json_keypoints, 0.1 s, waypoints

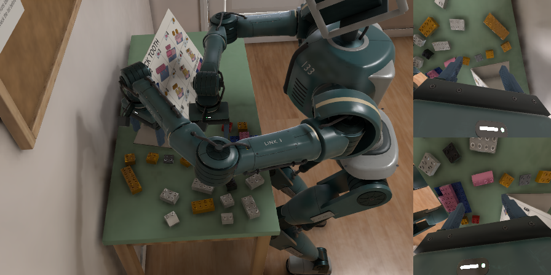R 373 100 835, -1 -1 -100, 99 15 -1, 83. L 540 162 898, 0 0 -100, 87 -50 0, 83. Base. Camera 268 843 1694, 10 -65 -76, -99 -12 -3
{"right": {"points": [374.7, 100.3, 955.0, 322.1, 92.0, 835.7, 424.4, 107.2, 834.4]}, "left": {"points": [540.6, 162.3, 1017.8, 585.0, 136.4, 897.7, 495.5, 188.2, 897.9]}, "base": [0.0, 0.0, 0.000]}

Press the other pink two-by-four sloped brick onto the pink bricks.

{"right": {"points": [376.5, 131.4, 912.1, 324.5, 123.5, 792.5, 426.7, 139.2, 791.8]}, "left": {"points": [540.3, 161.8, 1011.7, 585.4, 136.0, 891.8, 495.9, 188.0, 891.6]}, "base": [0.1, -0.1, 0.000]}
